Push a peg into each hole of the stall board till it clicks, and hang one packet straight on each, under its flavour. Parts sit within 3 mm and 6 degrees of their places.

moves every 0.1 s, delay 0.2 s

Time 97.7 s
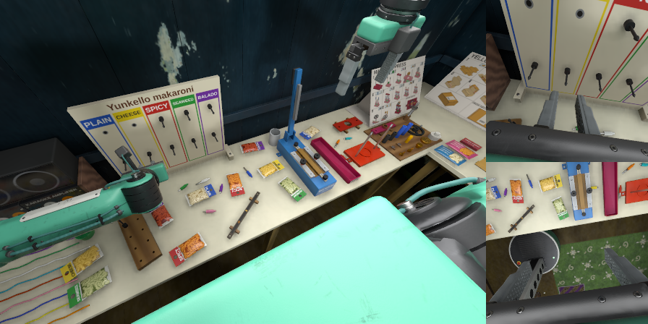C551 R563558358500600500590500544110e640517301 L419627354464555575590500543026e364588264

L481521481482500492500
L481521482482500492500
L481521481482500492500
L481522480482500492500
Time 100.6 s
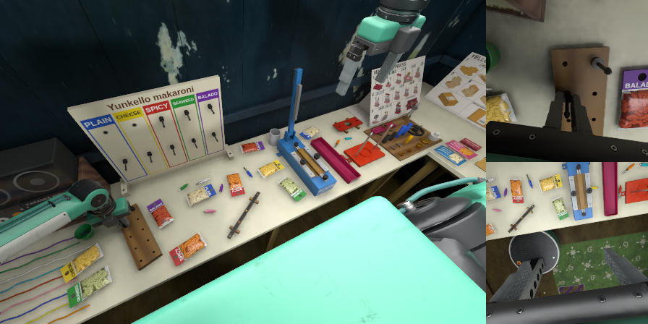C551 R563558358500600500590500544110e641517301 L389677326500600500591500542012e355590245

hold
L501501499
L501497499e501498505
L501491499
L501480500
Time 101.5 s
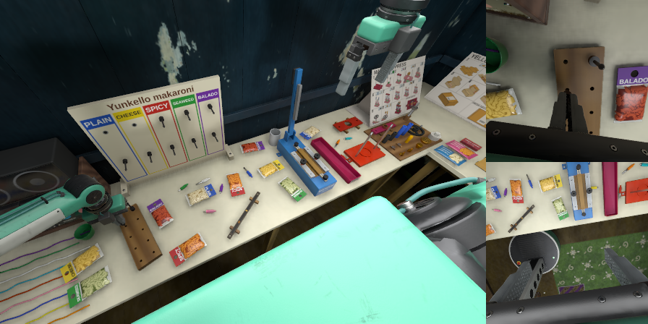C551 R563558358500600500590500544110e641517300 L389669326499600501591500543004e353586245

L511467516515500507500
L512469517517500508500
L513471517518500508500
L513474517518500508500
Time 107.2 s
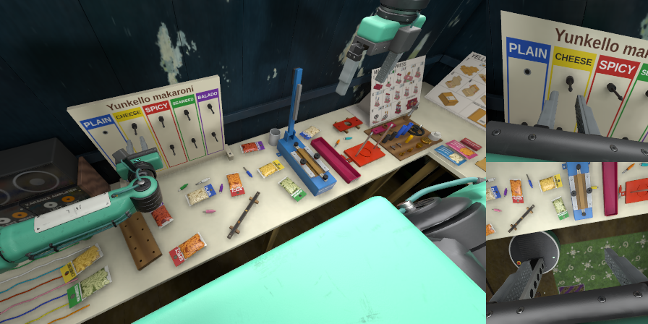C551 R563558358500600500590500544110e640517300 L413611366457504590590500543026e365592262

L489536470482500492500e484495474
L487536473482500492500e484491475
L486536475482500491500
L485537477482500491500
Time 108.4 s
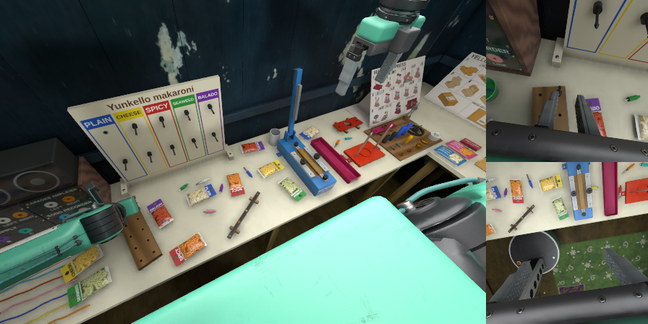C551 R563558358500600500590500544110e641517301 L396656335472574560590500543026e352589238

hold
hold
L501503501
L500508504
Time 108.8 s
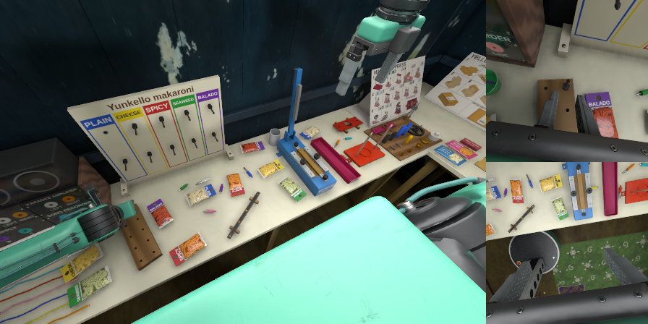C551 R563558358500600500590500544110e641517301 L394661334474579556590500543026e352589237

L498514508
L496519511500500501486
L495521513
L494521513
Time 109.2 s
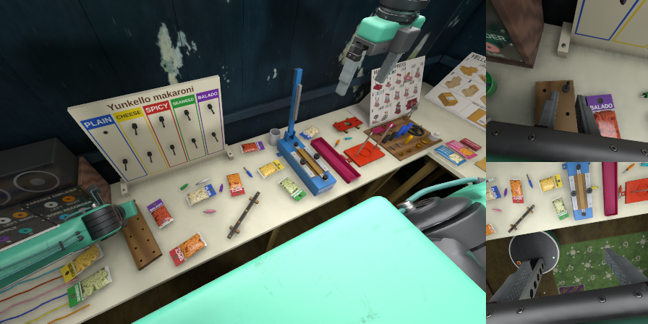C551 R563558358500600500590500544110e641517301 L393665337474579556590500543026e353590238

L496518512
L497514509
L498509506
L500505503
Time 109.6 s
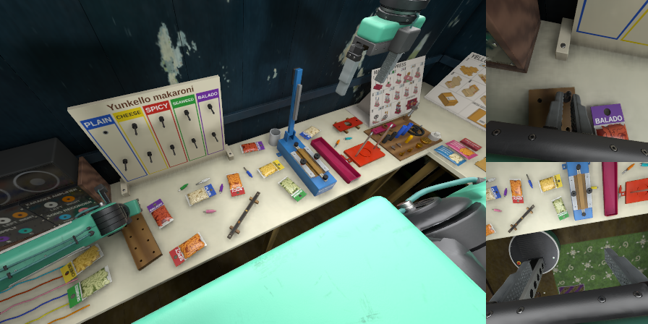C551 R563558358500600500590500544110e641517301 L390673342473579556590500543012e355594242

hold
hold
L501500499500500500488
hold
hold
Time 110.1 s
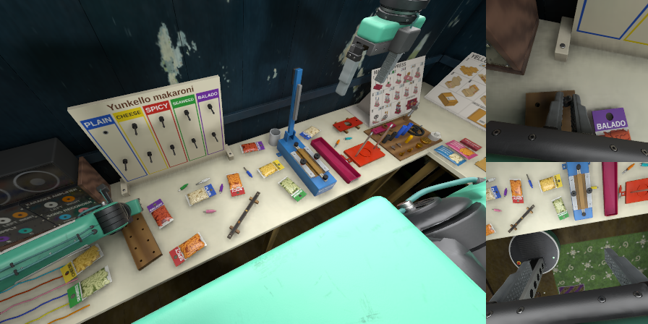C551 R563558358500600500590500544110e641517301 L390675343473578556590500543012e356595243

hold
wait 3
L501496500
L501490500
L502480499
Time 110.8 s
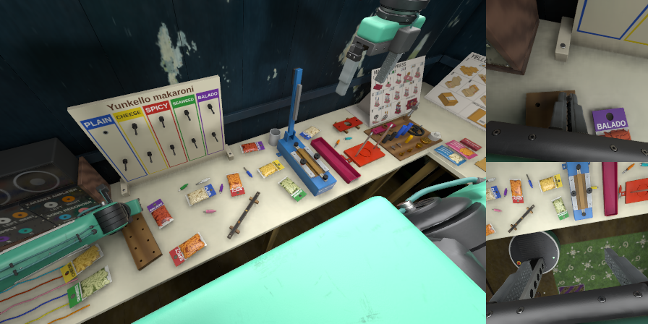C551 R563558358500600500590500544110e641517301 L390675343473579556590500543003e356595243

L502471499501500501500
L503466500504500502500e493485498
L503463500507500504500
L504465500511500506500
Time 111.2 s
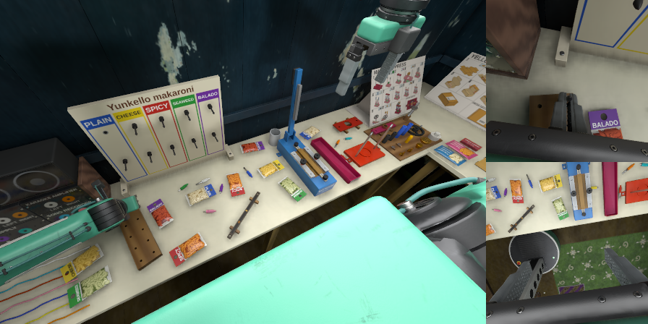C551 R563558358500600500590500544110e641517301 L390667343473578556590500543003e354591242

L505467501515500507500
L506471501517500508500
L505472502518500509500
L505473503518500509500
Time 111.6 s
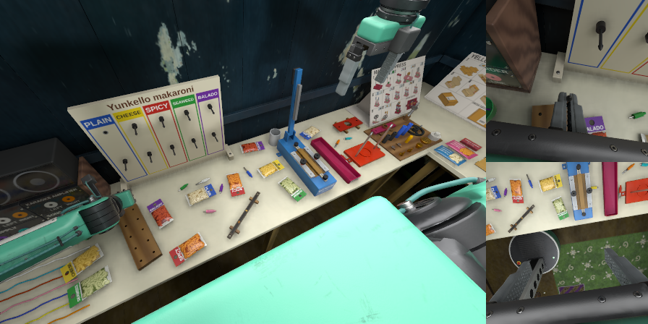C551 R563558358500600500590500544110e641517301 L391654344469569565590501543003e352588239

L505474504519500508500
L505476504519500508500
L505478505518500509500
L504478505518500509500
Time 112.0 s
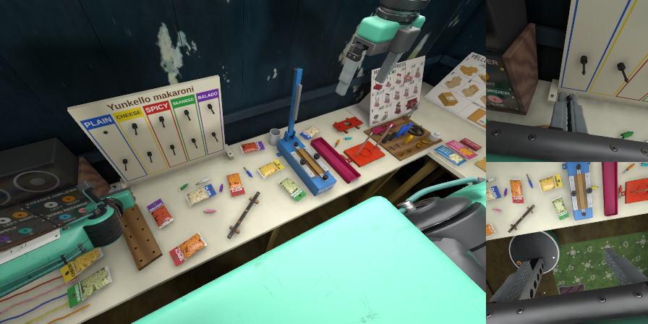C551 R563558358500600500590500544110e641517301 L392642345461546580590501543003e353592236

L504478506518500509500
L503480505518500509500
L504480506518500509500e505507506
L504480507518500509500
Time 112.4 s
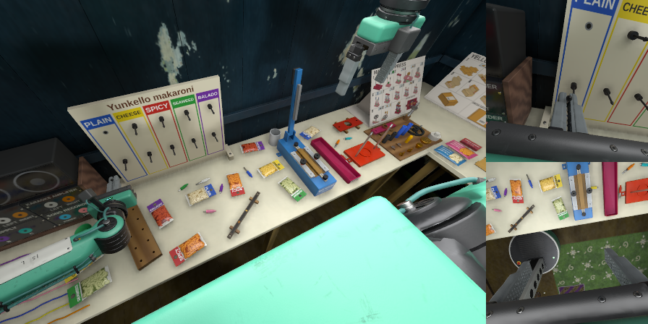C551 R563558358500600500590500544110e641517301 L393631347457515589590500543003e355596236

L503480508518500509500
L502481507518500509500
L503480508519500508500
L502479508519500508500
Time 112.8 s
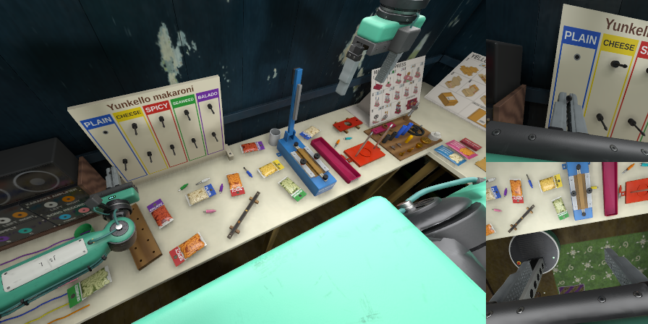C551 R563558358500600500590500544110e641517301 L394623350457486589590501543003e357600239

L502480509518500509500e508503516
L501481510517500509500e508501518
L501481512516500508500
L499485513512500506500
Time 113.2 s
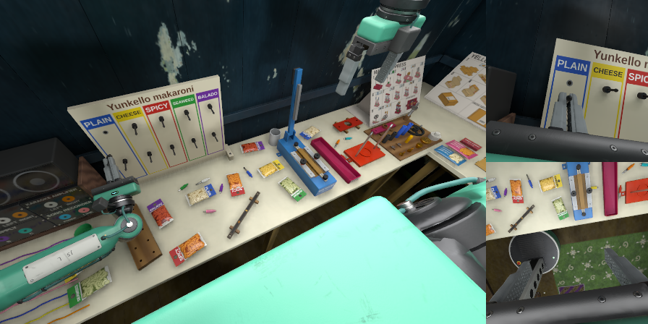C551 R563558358500600500590500544110e641517301 L394615354461458582590500543003e361603244

L498489513509500504500
L497493511505500502500
L498497508502500501500
L500499504
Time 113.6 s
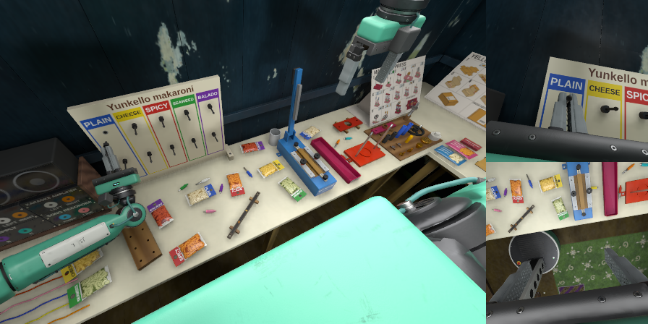C551 R563558358500600500590500544110e641517300 L393608359465441573590500543003e364603250

hold
hold
hold
L500500502
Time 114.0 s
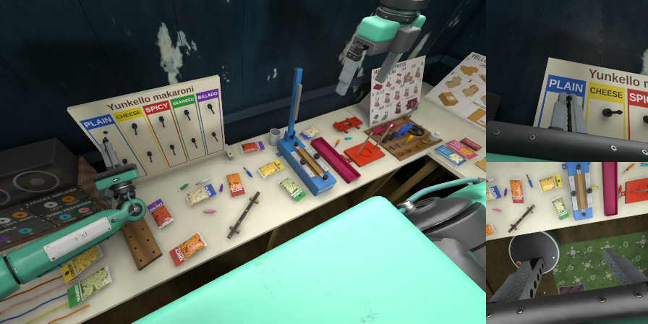C551 R563558358500600500590500544110e641517301 L392607362466439571590500543003e365603252

L498501506
L497501510
L496501512
L496501511
L497500509
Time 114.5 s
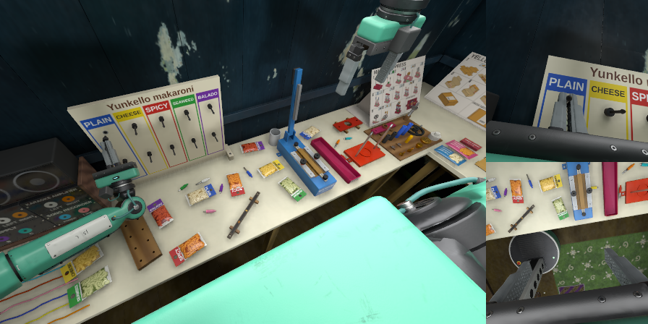C551 R563558358500600500590500544110e641517301 L391607364466439571590500543003e365603253

L498500508
L497499508
L497499508e504498509
L497498508e504497510
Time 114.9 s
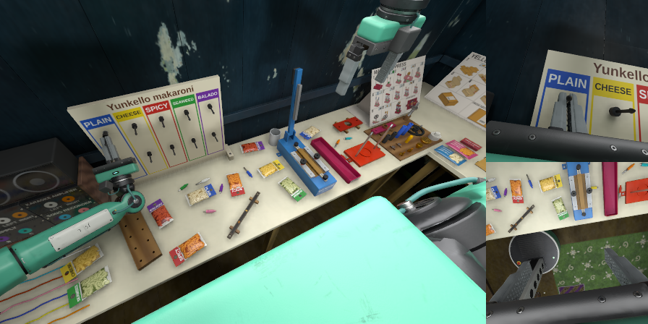C551 R563558358500600500590500544110e641517300 L389608369466439571590500543003e367603256

L497498508
L497498507
hold
L498498505
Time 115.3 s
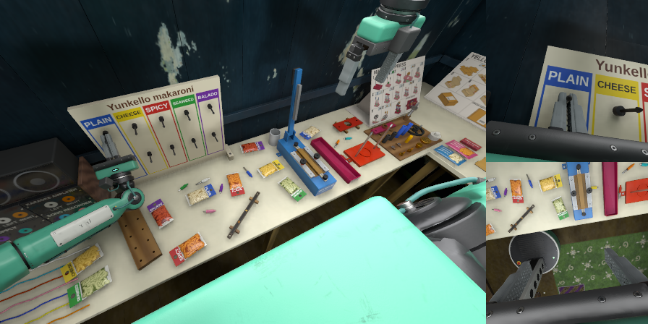C551 R563558358500600500590500544110e640517301 L387608372466439571590500543003e367602258

hold
hold
L500499502
L501499500500500500523
L501500500
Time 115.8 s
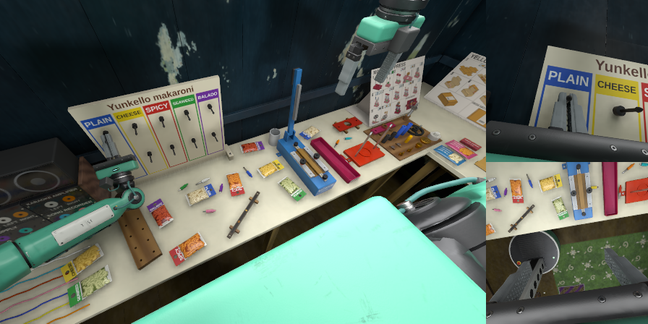C551 R563558359500600500590500544110e640517301 L387608372466438571590500543003e367602259

hold
L502499499
L503499497
L504499494
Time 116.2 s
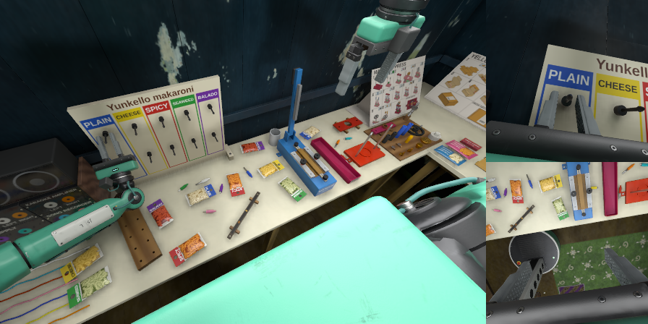C551 R563558358500600500590500544110e641517300 L387608372466438571590500543026e368602258

L506500490
L511500480
L515501471
L516502464499501498500e491502481
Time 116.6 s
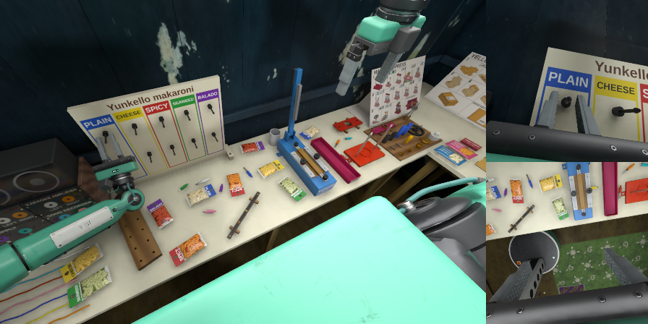C551 R563558358500600500590500544110e641517300 L388608370466438571590500543026e367602257

L514504463498503496500e489500479
L509507469496505492500
L504511476494507489500
L499512482493508487500
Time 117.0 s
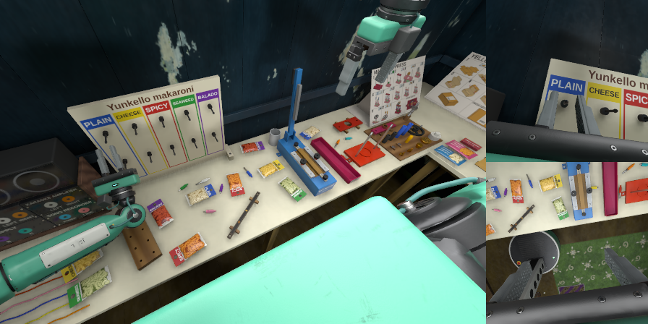C551 R563558358500600500590500544110e641517301 L394608356465441573591498541026e363603248

L496513485493509485534
L494514486493509484500
L494514486492508484537
L495513486492507483500
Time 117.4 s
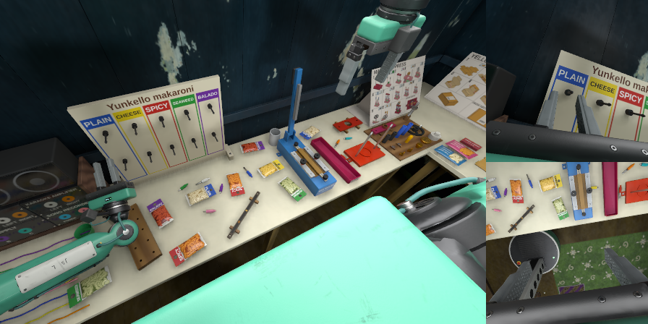C551 R563557358500600500590500544110e641517301 L393613348464455582593484532037e358602238

L495513486492506483500e490488480
L495513487492506483500e490487481
L494513487492505483500e491487481
L494513487492504483500
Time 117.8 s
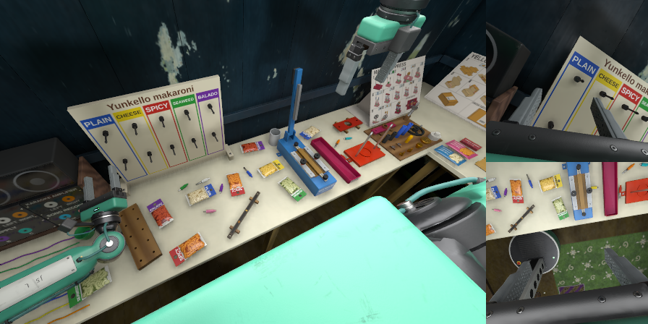C551 R563558358500600500590500544110e641517301 L390619342465474590590464525074e354598229

L494513487492504482500
L494513487492503482500
L494513487491502482500
L494513487491502483500
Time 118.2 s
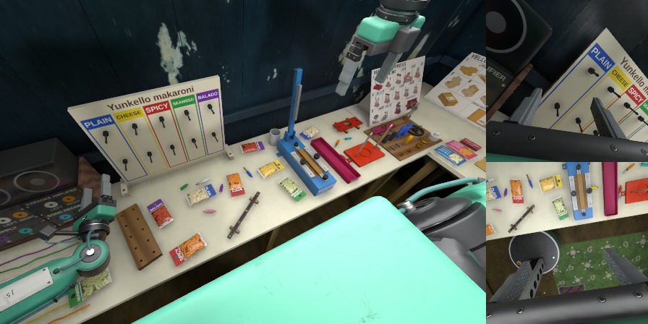C551 R563558358500600500590500544110e641517301 L387625337467494594580445525074e350593220

L494513487491501483500
L494513487491500483500
L494512488491499482500
L494512488491499482500
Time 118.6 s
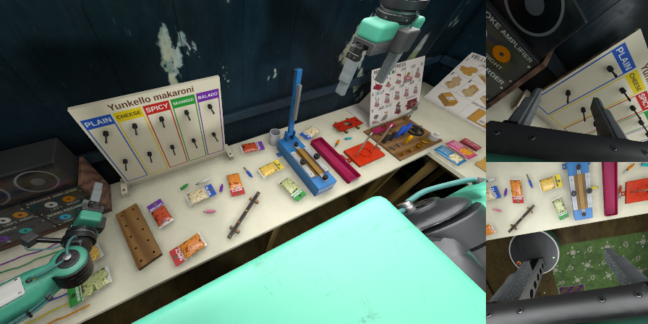C551 R563558358500600500590500544110e641517301 L384630332470514594564429531074e348588212

L494513487491498483500
L493514487491497483500
L494514487490497483500
L494513487490496484500e496485493
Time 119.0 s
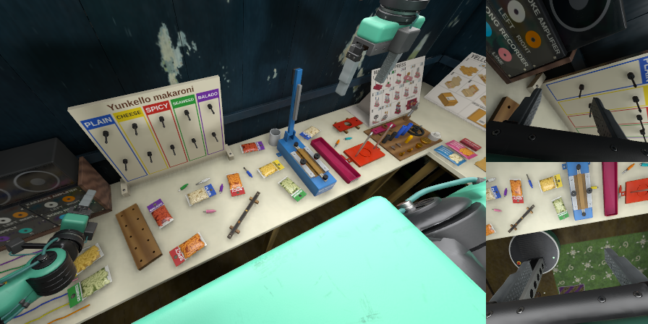C551 R563558358500600500590500544110e641517301 L381636326474534591543420542074e346583206

L494513487490495484500
L494514487489495484500
L494514486489494484500
L494514486489494485500
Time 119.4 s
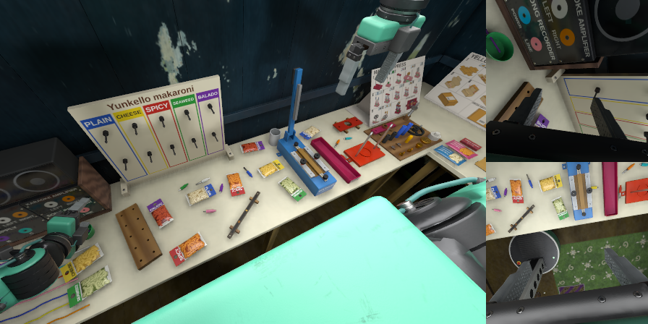C551 R563557358500600500590500544110e641517301 L377641321480551583520419555074e345577202

L494514487489493486500
L493514487489492486500
L494515486488492486500
L495516486488492486500
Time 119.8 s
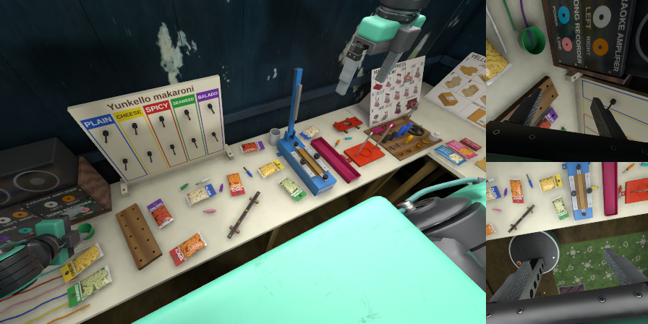C551 R563557358500600500590500544110e641517301 L375646316486566574500425567074e344572200

L495515486488491487500
L495515486487491488500
L494515485487490488500
L495516485487490489500
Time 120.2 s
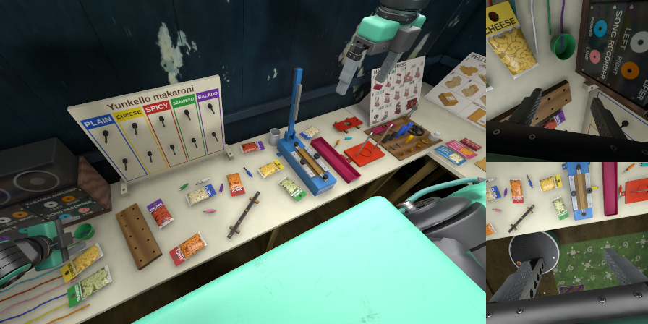C551 R563557358500600500590500544110e641517301 L371653310493581559474442577074e344570199

L495516485487490489500
L496517485486489490500
L496517486486489491500e499502515
L496517485486489491500e499502516
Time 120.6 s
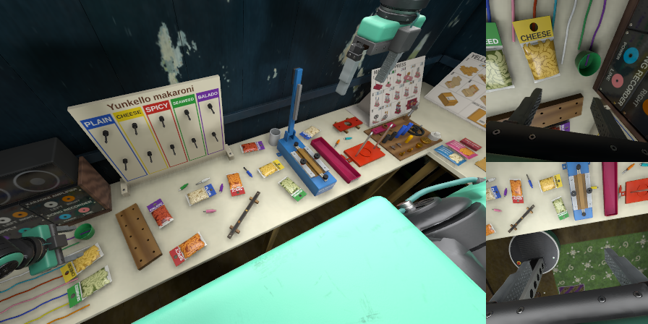C551 R563557358500600500590500544110e641517301 L368659304501591542454463581074e344569201

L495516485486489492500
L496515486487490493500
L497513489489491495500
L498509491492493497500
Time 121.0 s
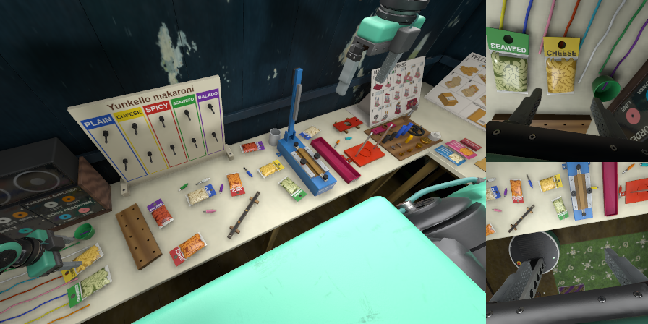C551 R563558358500600500590500544110e641517301 L365667298508597523438486577074e343569205

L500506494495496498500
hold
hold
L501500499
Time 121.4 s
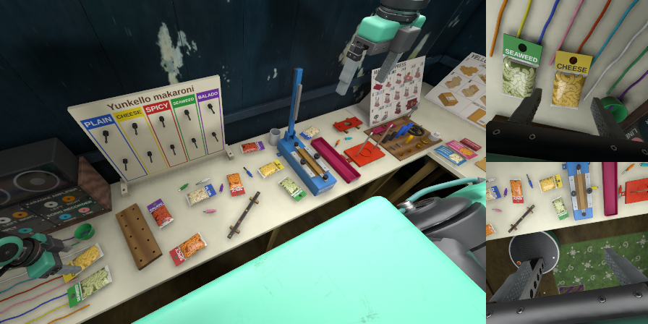C551 R563557358500600500590500544110e641517301 L364671295512598513430500571074e344570207

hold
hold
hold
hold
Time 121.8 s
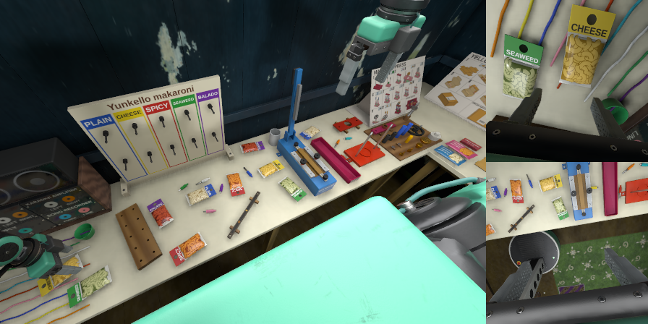C551 R563558358500600500590500544110e641517301 L364671295512599512430500571074e343571207

hold
L499498497
L495495495
L489491491
L483490487
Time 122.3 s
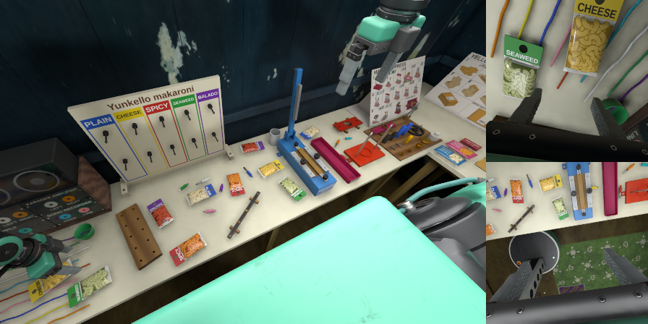C551 R563558358500600500590500544110e641517301 L363671294512599512430500571074e343570207

L477493482
L475499480
L477505481
L480509483500501500500
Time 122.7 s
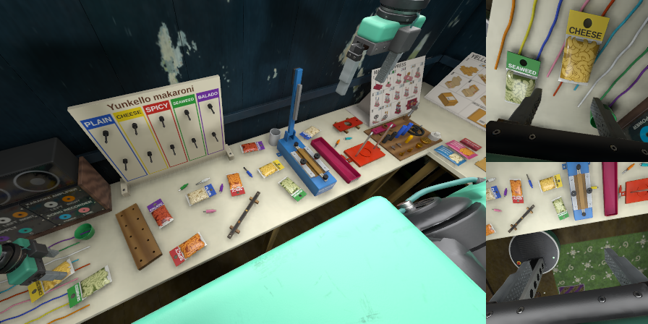C551 R563558358500600500590500544110e641517301 L356667290512599512430500571074e344568200

L486509488
L492507493
L498503497
hold
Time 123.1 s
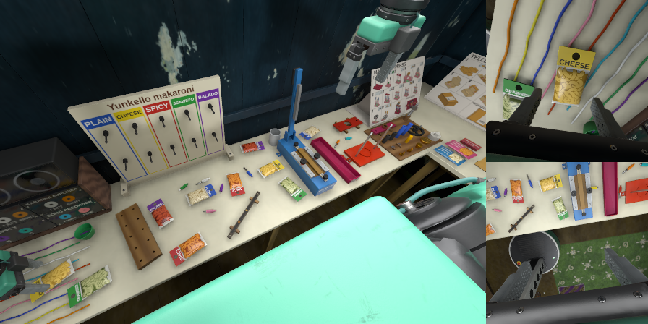C551 R563557359500600500590500544110e641517301 L347670283512598512430500572074e344567195

hold
L501500499
L501501499500500500497
L502504500
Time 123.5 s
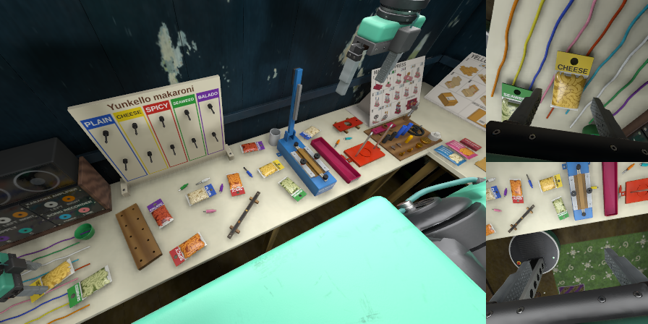C551 R563558359500600500590500544110e641517301 L346671282512598512430500572074e344567195

L503507502499500500497
L503512502
L503517503500500500497e499509519
L504518503
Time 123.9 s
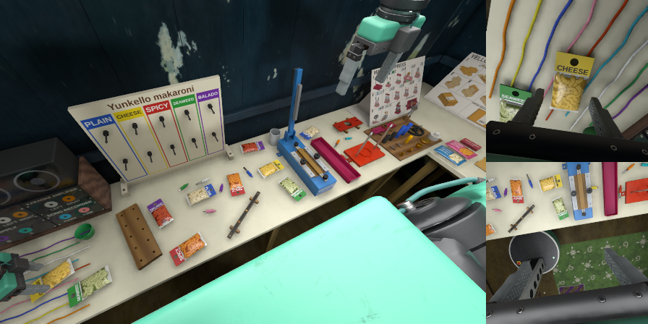C551 R563557359500600500590500544110e641517301 L346673283513599511430501572068e344568196

L503516502500500501497
L503511500
L503507500
hold
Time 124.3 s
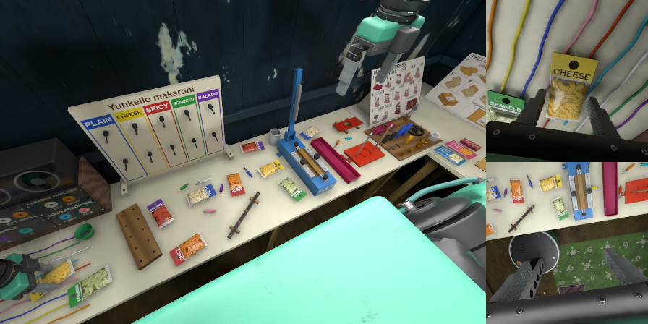C551 R563558358500600500590500544110e641517301 L347681284512599511430500572062e344571201

L502501499
hold
L502500499500500500497
L502500499500500500496
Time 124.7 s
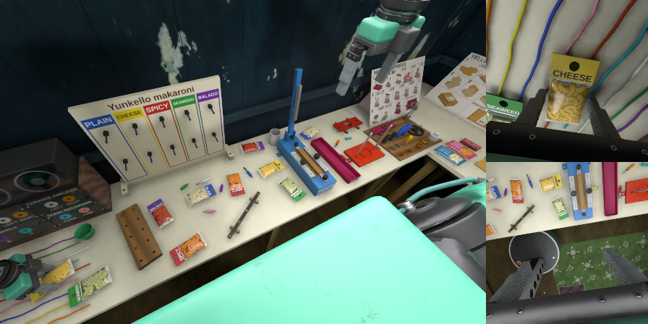C551 R563558358500600500590500544110e641517301 L347682284512599512430500572062e344571202

hold
L501500499500500500497
hold
hold
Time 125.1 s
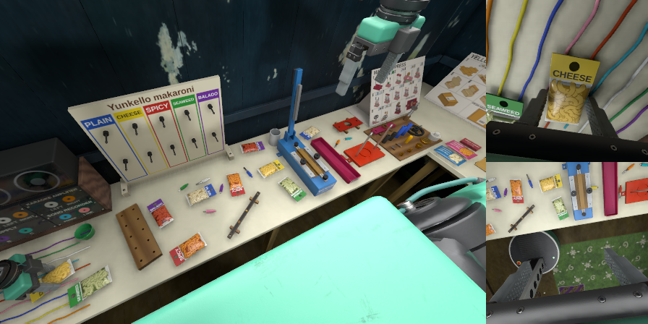C551 R563558358500600500590500544110e641517301 L347682284512599512430500572057e344571202

L502500500500500500497
hold
hold
L502500499500500500497
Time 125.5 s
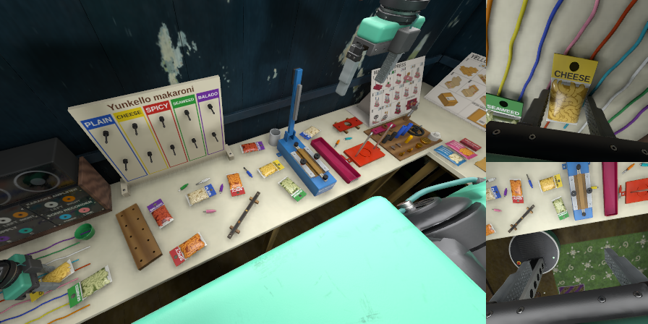C551 R563558358500600500590500544110e641517301 L347682284513599512430500572053e344571202

hold
L502498499
L501495499
L501488499500500501500
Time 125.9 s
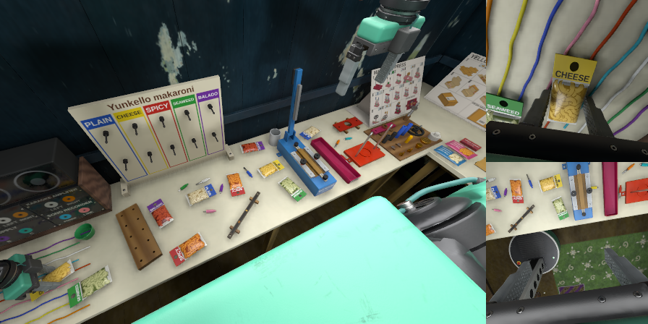C551 R563558358500600500590500544110e641517301 L347682284513599512430501572051e344571202

L501482499
L503477502502502501500
L507475507503505502500
L512476514505508504500
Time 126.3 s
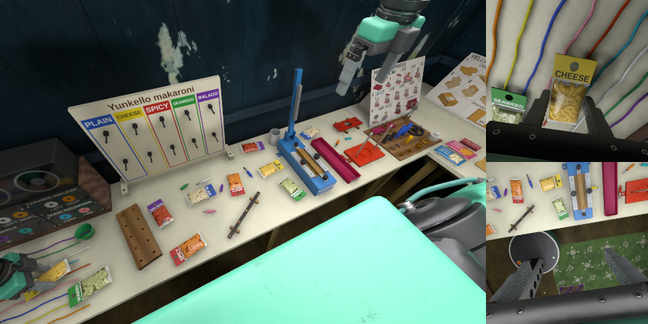C551 R563558358500600500590500544110e641517301 L347676284512599512430500572051e344570199

L517479521508511506500
L521482525509513507500
L523484527510514508500
L523486527510514509500e498501517
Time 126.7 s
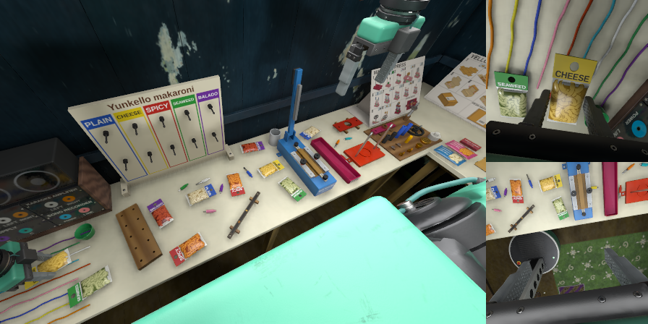C551 R563558359500600500590500544110e641517301 L352667291507598520441488580051e344567197

L523488525510514509500
L523489524509514510500
L523491523509513510500
L522491522509513511500
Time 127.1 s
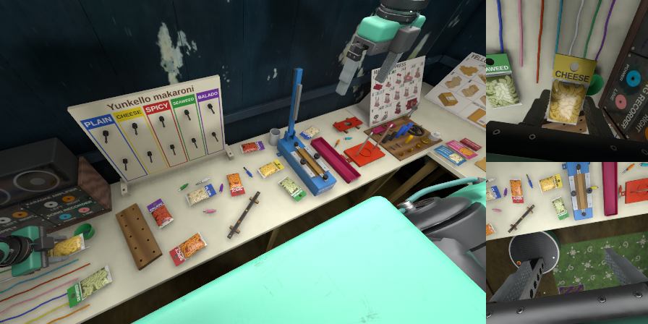C551 R563558358500600500590500544110e641517301 L361661302500595532461470587051e343567201

L522492522509513511500
L522493521509513512500
L522494521508512513500
L522495520508512513500
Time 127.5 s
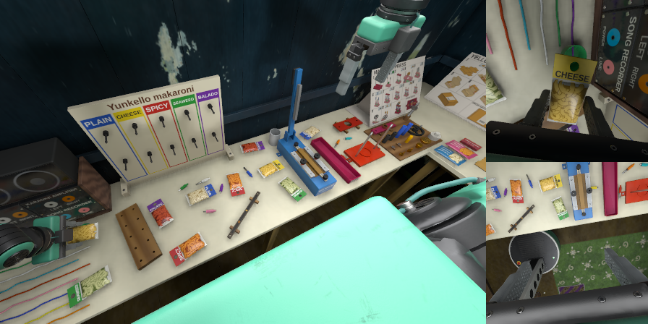C551 R563558358500600500590500544110e641517301 L368657311494590543481456588051e343569207

L522496520508512513500
L521497519508511514500
L521497519507511515500
L521498519507511515500
